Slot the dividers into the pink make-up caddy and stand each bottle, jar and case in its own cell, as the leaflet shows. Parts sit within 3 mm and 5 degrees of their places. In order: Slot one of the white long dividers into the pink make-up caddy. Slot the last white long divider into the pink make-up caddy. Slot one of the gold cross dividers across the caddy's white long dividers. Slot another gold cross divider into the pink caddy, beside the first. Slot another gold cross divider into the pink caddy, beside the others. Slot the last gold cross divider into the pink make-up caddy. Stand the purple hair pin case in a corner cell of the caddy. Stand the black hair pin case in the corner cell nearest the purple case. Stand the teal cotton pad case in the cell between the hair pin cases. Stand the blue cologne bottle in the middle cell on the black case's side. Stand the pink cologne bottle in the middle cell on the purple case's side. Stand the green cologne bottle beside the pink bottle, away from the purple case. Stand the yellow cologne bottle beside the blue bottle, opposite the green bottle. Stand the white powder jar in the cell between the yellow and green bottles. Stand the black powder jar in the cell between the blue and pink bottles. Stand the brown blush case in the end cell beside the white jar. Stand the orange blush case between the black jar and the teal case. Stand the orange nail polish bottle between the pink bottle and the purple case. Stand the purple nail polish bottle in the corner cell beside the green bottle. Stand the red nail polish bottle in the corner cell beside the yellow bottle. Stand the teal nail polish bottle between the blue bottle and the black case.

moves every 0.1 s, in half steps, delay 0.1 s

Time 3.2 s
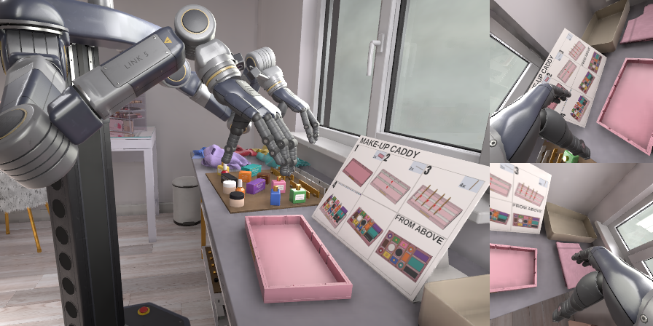C514 R505533379500600500589500455096t515488623i521606624m504606625r487607622l472604602e425523357 L534536468500600500411500546096t515512623i521394624m504394625r487393622l472396602e496530541

hold
hold
hold
hold
hold
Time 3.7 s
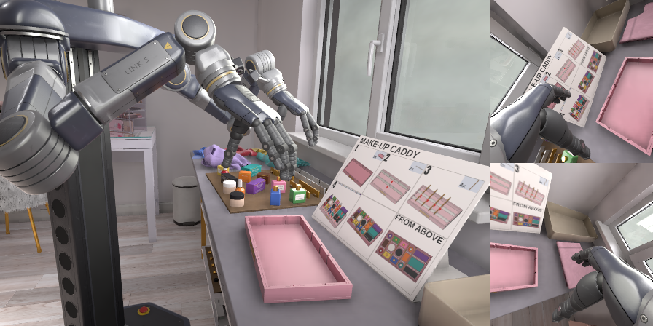C514 R505534379500600500589500455096t515488623i521606624m504606625r487607622l472604602e425525356 L534537468500600500411500546096t515512623i521394624m504394625r487393622l472396602e496532541

Lr500504501
Li501500500m501500500r500524499l501512505
Li502500500m502500500r501557481l504543504
Li502500500r502558455l507562480
Lr503535451l505547455
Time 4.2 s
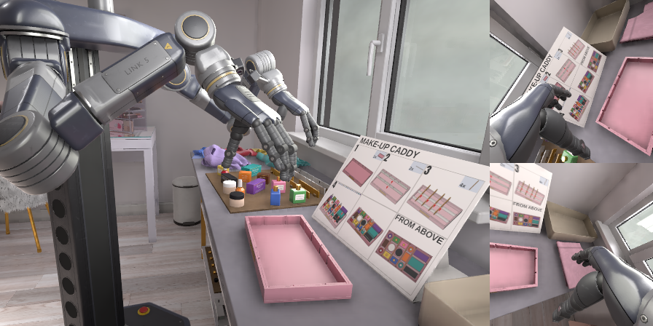C514 R505534379500600500589500455096t515488623i521606624m504606625r487607622l472604602e425525356 L534537468500600500411500546096t515512623i522395624m505394625r487426619l473415609e496532541

Lr501509467l502519458
Ll500501480
Lr500500495l500499494
R496498500 L497500504t500495501i500509501m500506500l501499497
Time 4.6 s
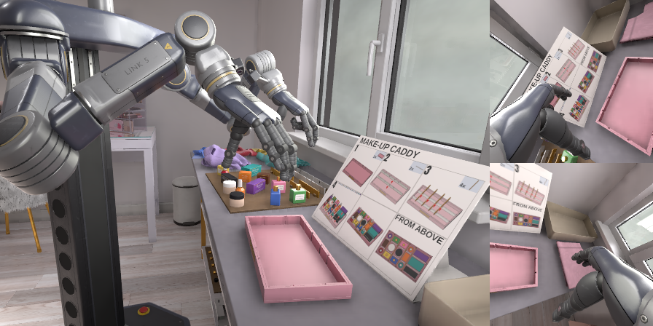C514 R505534379500600500589500455096t515488623i521606624m504606625r487607622l472604602e425525356 L534537468500600500411500546096t515512623i523394624m506394625r490460568l478462563e496532541

R492498497 L503506514500496500500t500488501i500515501m500512500
R486500494500502500500 L510512533500494500500t500488501i501513500m500512500
R475500490500504500500 L520522557500490500500t500487500i501511500m500512500
R466498486500506500500 L528532578500484500500t500488500i500512500m500512500
